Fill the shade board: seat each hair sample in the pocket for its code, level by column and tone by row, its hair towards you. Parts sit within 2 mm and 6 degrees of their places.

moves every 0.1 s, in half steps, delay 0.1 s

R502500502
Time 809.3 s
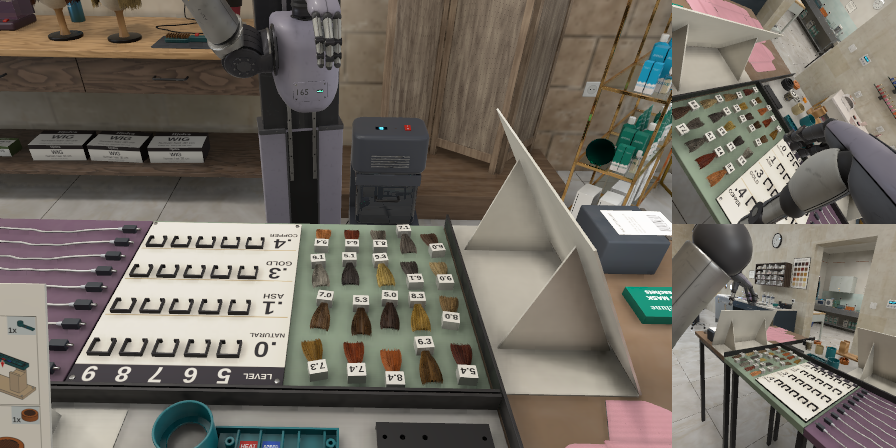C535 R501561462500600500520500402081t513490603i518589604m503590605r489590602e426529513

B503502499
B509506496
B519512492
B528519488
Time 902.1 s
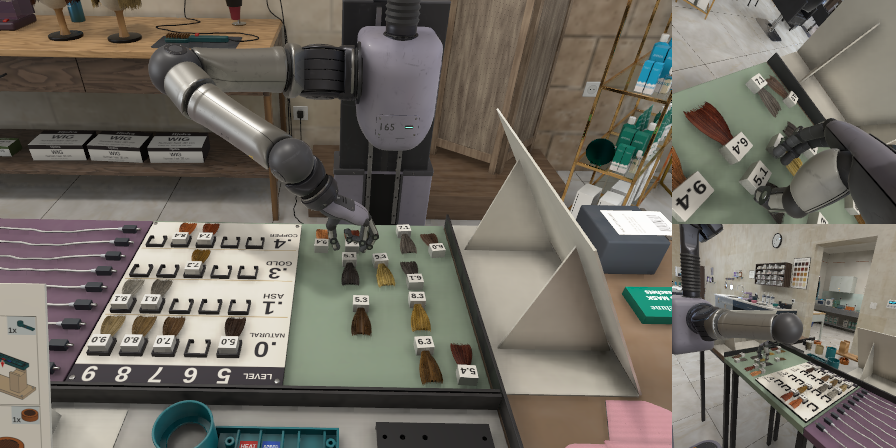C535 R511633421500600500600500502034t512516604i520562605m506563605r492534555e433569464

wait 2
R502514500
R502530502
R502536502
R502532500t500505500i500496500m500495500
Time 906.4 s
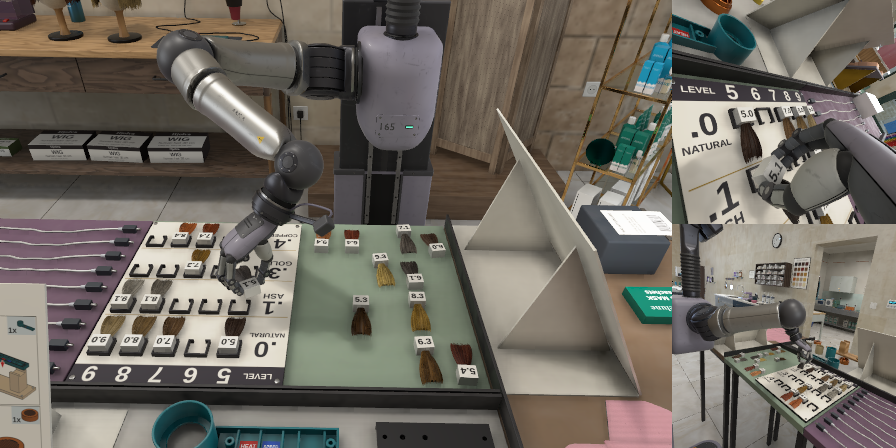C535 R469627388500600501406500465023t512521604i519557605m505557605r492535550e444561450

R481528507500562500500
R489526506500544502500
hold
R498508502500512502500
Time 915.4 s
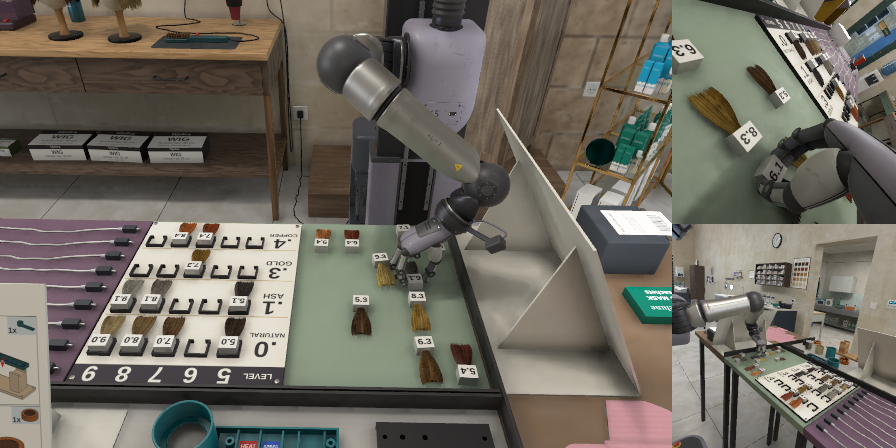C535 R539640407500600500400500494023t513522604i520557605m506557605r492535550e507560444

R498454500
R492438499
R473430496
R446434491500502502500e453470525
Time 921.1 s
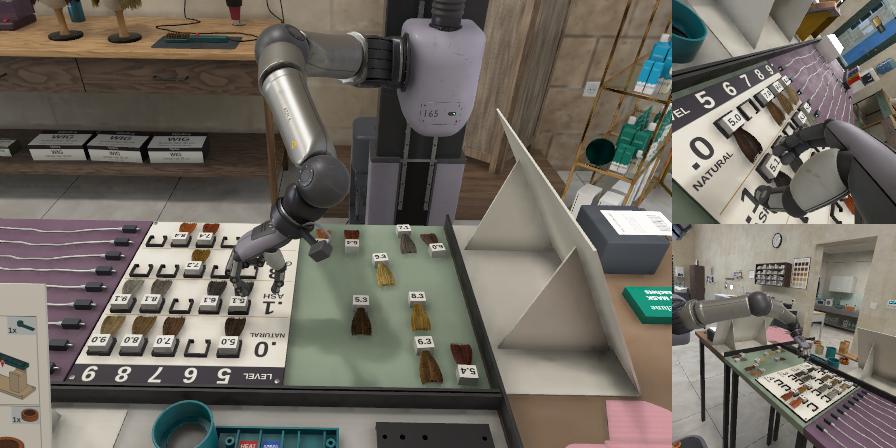C535 R483625383500600499400500499033t513516605i520562606m506563605r492534555e487559452

R694500461500494500500e625518440
R692504461500494500500e636530445
R688512462502494500500e647544453
R673526466502494500500e646558463
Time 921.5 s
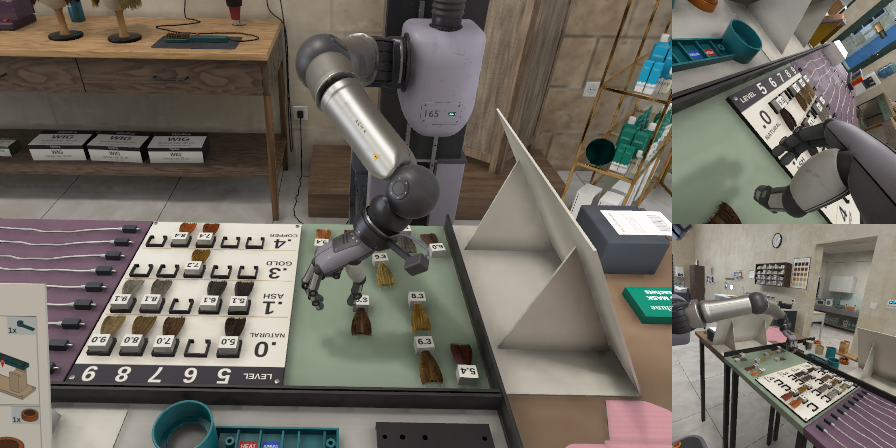C535 R511626376499600499400499496033t513516605i520562606m506563605r492534555e507562443

R652536473
R616540480
R581536489
R548524493
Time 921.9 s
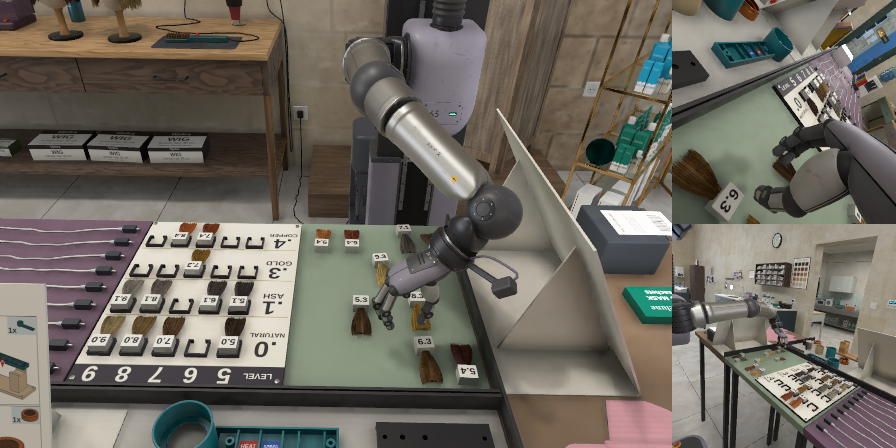C535 R534631372499600501400499494033t513516605i520562606m506563605r492534555e527572440

hold
hold
hold
R500498502500498500500
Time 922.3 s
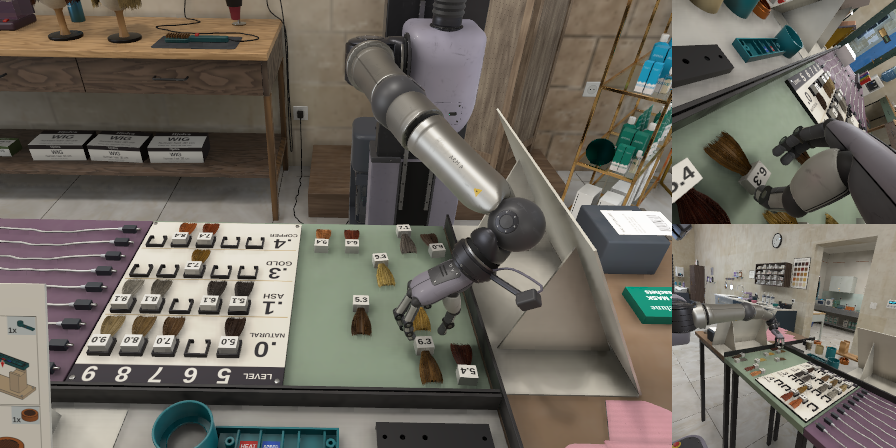C535 R538633371500600500400500494033t513516605i520562606m506563605r492534555e530574440

hold
hold
hold
R500514502
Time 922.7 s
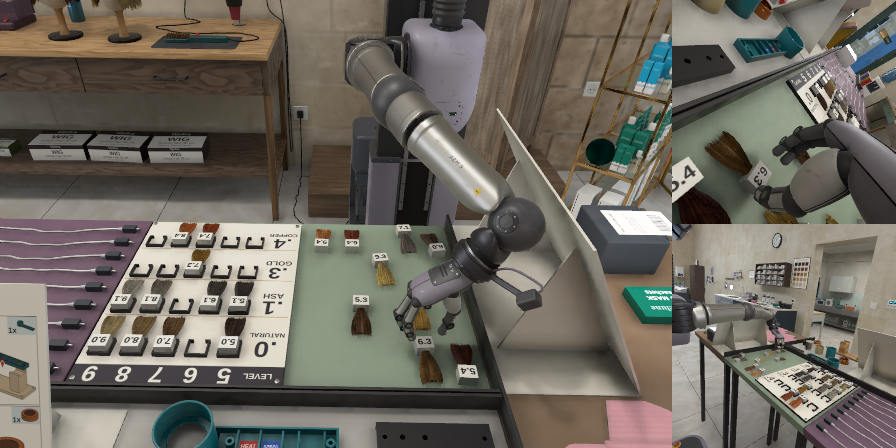C535 R538633371500600500400500493033t513516605i520562606m506563605r492534555e530574440

R502528502
R502536502
R502532502t500504500i500495500m500496500
R500522502t500505500i500494500m500495500
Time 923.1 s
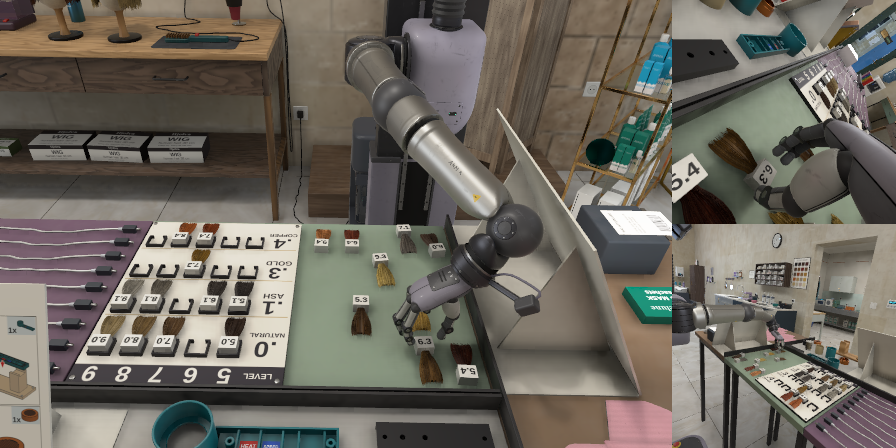C535 R538637371500600500400500493033t513516605i520562606m506562605r492534555e531577440

R500512502t500505500i500494500m500495500
Rt500505500i500494500m500495500
Rt500499500i500498500m500495500
Rt500501500i500498500m500499500
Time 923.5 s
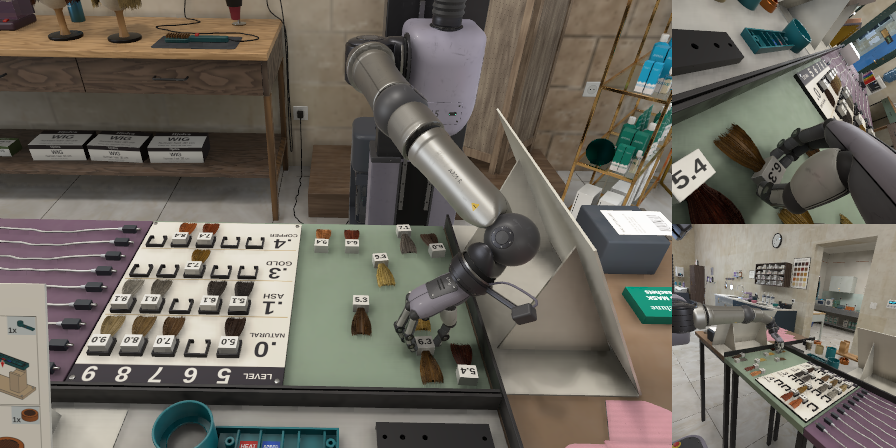C535 R538639371500600500400500493023t513520605i520556606m506557605r492534555e531578440

Rt500506499i499496499m499499499
Rt501509498r500500498
Ri499495499m500498499
Rr500500497
hold
R500500502r500500498
hold
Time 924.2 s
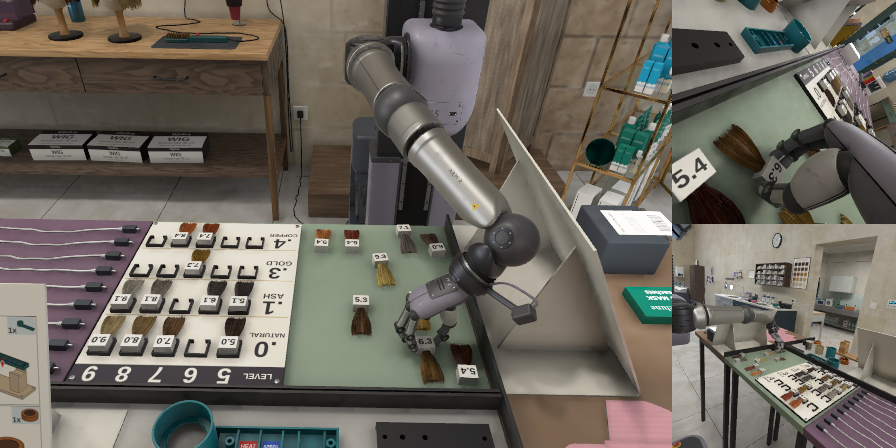C535 R538639371500600500400500493022t513521604i520555606m506556605r492534551e531578440

Rr500501498
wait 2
R500488502
R500476502
R498454500
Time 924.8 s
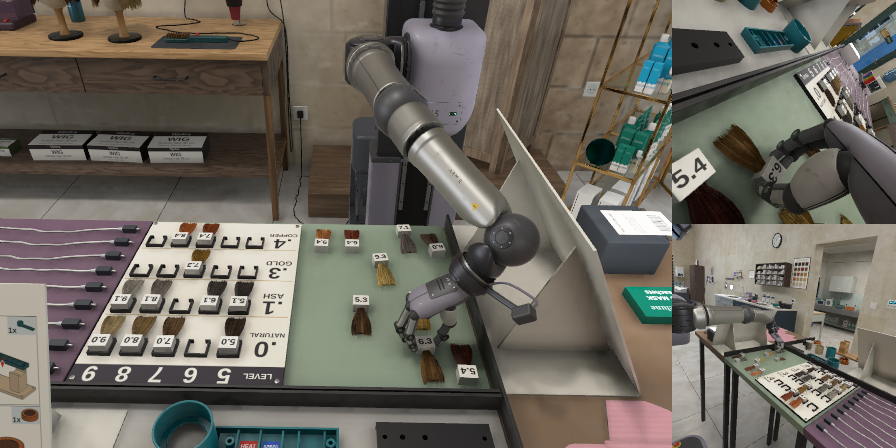C535 R538639371500600500400500493022t513521604i520555606m506556605r492535550e531577440

R492436499500494500500
R477428493498482500500
R456430488498464500500e422434503
R430448477500442500500e396436510
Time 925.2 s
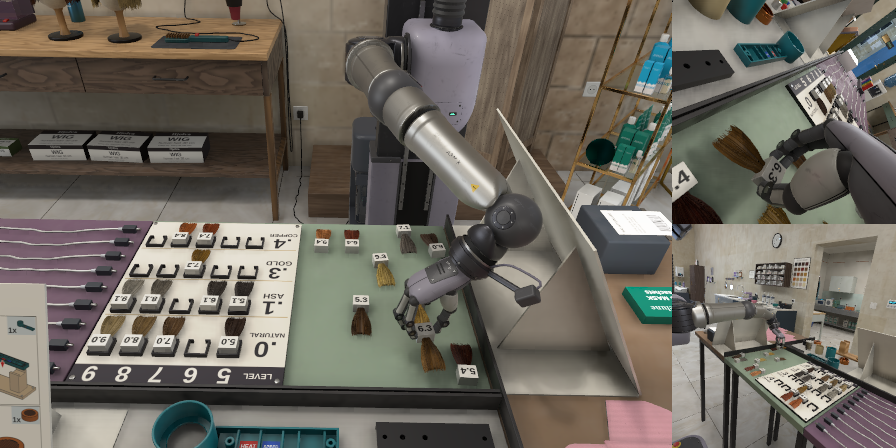C535 R535629370499600500401499486022t513521604i520555606m506556605r492535550e526569440

R411466472500422498500e373442518
R401480471500406498500e361448530
R397490474500394500500e356460540
R403494483498388500500e356472550
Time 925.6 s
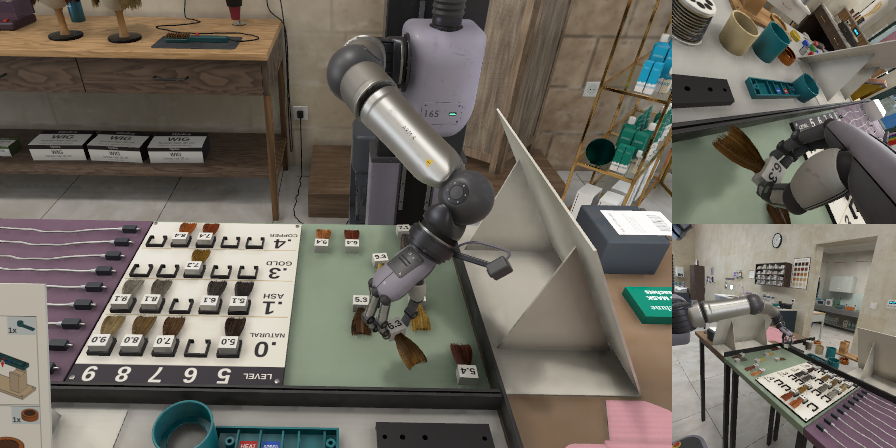C535 R521625365500600500417500445022t513521604i520555606m506556605r492535550e506561444

R410498492498386500500e361490558
R418496505498386500500e366502565
R422498517498386500500e374516570
R423496529498384500500e382526577
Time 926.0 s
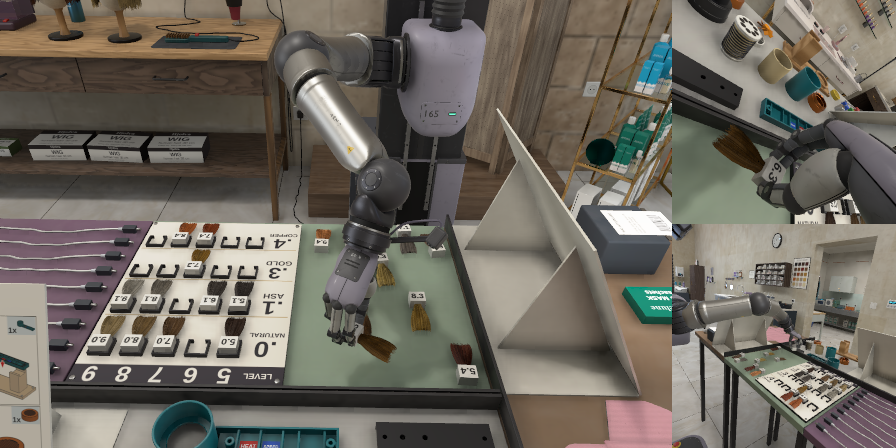C535 R507625365500600501462501407022t513521604i520555606m506556605r492535550e485560453

R425496543498384500500e392536580
R423496557496384501500e400550581
R419496568496386501500
R413496583496386501500
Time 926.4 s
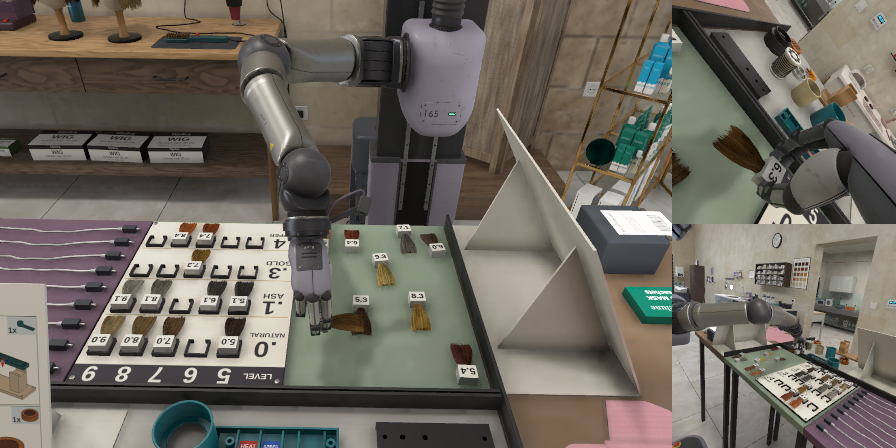C535 R496626372501600501521501402022t513521604i520555606m506556605r492535550e470567465

R406496594496384501500
R400496607498382498500
R393496616498382498500
R384500623498384498500
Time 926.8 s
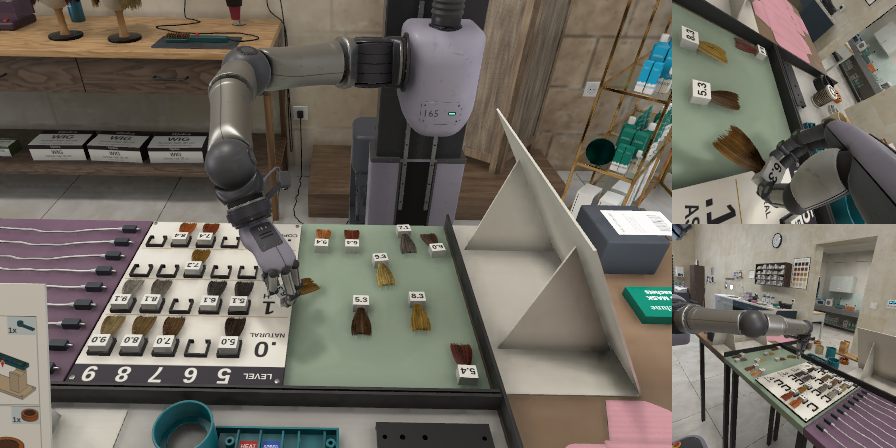C535 R480626387500600501572501431022t513521604i520555606m506556605r492535550e462573474

R378506624498388498500
R383518615500400498500
R395530602500414498500
R420532576502436500500
